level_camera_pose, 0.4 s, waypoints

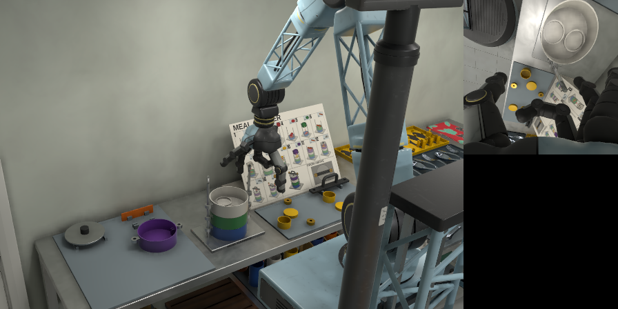R 105 775 1395, -1 100 1, -75 -2 66, 135, tips 0 -80 176, 30 123 158, 0 78 178, -30 -25 119. Base. Camera 972, 1 45 89, 100 -2 0
R526694599499600501425498566135t500500500i500500500m500500500r500500500 B500500500

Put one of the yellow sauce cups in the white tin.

R544723606496600503426496567135t500499500i500499501
